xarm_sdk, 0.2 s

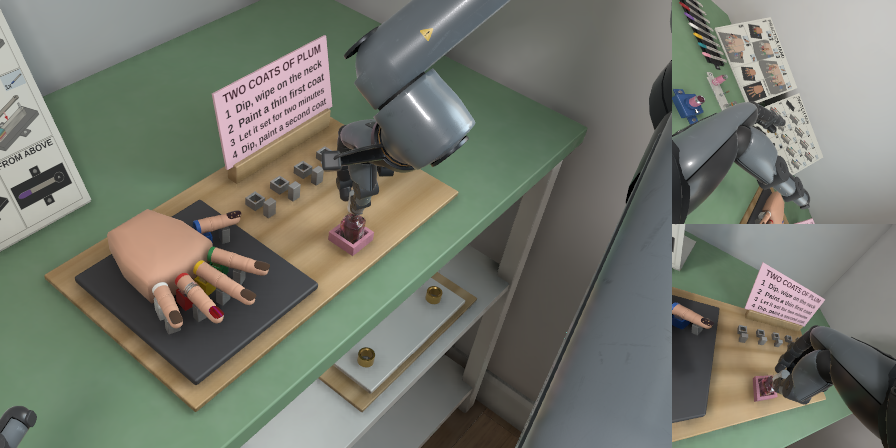R 413 -359 85, 4 -2 -100, 70 -71 4, 8, tips 17 34 123, 24 57 125, 6 59 124, -14 43 56. L 441 168 267, 48 -86 15, -86 -43 28, 96, tips 17 13 122, 29 -106 123, 6 -107 125, -18 -107 121. Base. Camera 133 280 702, 31 -65 -69, -87 -49 8
right.set_servo_cartesian([413.1, -359.4, 84.6, 177.8, -0.7, 44.4])
right.set_gripper_position(70)
right.move_thumb(17.3, 33.7, 123.1)
right.move_index(24.4, 57.5, 124.6)
right.move_middle(5.6, 58.8, 124.5)
right.move_ring(-13.6, 42.8, 55.8)
left.set_servo_cartesian([441.4, 168.1, 266.8, 62.3, -71.7, 55.7])
left.set_gripper_position(850)
left.move_thumb(16.8, 12.6, 122.0)
left.move_index(29.1, -106.0, 123.5)
left.move_middle(5.6, -106.9, 124.6)
left.move_ring(-18.0, -107.0, 121.0)
base.move(0.0, 0.0, 0.0)

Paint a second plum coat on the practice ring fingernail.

right.set_gripper_position(0)
right.move_thumb(19.6, 47.8, 118.3)
right.move_index(24.4, 49.6, 121.8)
right.move_middle(5.6, 51.8, 121.5)
right.move_ring(-13.6, 42.9, 55.8)
left.set_servo_cartesian([441.3, 168.1, 266.8, 62.2, -71.7, 55.7])
